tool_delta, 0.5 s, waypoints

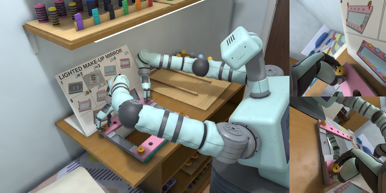R -20 706 1035, 0 100 0, -3 0 -100, 23, tips 13 22 104, 18 57 105, 3 57 105. L -207 707 820, 0 100 0, 69 0 72, 22, tips 13 -22 104, 18 -57 105, 3 -57 104. Base. Camera 754, -3 56 83, 100 5 0

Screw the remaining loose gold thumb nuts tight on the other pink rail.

R502501500500500553483t501514496i500489497m500496499 L500500500500500552485t501485496i499512497m500504499 B500500500
